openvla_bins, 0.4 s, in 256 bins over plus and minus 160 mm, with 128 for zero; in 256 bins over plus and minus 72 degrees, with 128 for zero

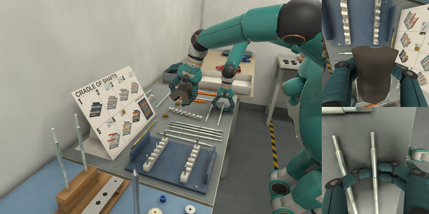R 358 22 1238, -2 90 44, 94 17 -31, 16, tips 0 -18 129, 12 15 130, -12 15 130. L 76 -29 824, -26 82 51, -89 -41 20, 23, tips 0 21 146, 12 -20 147, -12 -19 147. Base. Camera 554, 1 -90 -43

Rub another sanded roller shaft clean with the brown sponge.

128 128 128 128 128 128 50 128 126 128 128 129 128 128 128 128 128 128 128 128 128 128 40 128 128 128 128 128 128 128 128 128 128 128 128
